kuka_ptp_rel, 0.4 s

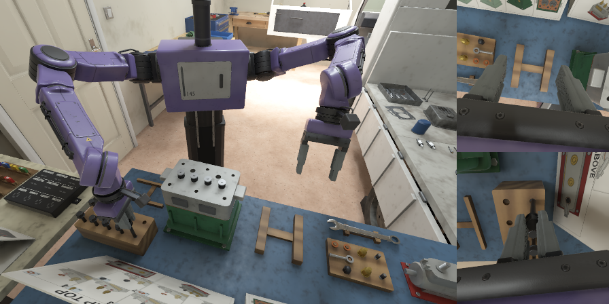R joints 115 39 47 85 92 78 -63, 571 -258 164, 0 1 -100, 97 -26 0, 16. L joints 131 49 54 95 89 70 -5, 608 234 339, 42 -19 -89, -41 -91 0, 68. Torso joints 777. Base. Camera 928 -45 701, -75 14 -65, 15 99 3

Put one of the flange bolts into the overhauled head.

R: PTP_REL {A1 8.28, A2 -0.24, A3 0.78, A4 -0.03, A5 0.75, A6 9.57, A7 -20.56}
R: GRIP(0.1)
L: PTP_REL {A1 -0.03, A2 -0.02, A3 0.00, A4 -0.05, A5 0.02, A6 -0.01, A7 -0.03}
